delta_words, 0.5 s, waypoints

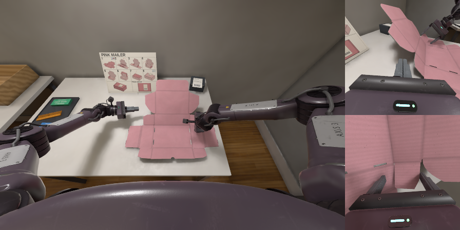R 155 647 405, -1 84 54, -1 -54 84, 94. L -236 599 478, 91 28 31, 32 0 -95, 1. Base. Head 0 54. Camera 689, 0 81 58, 100 0 0

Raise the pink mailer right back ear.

R right 1 down 13 near 13 tipaway 5 close 9 L right 74 down 4 away 23 cw 6 tipright 1 open 5 B500500500
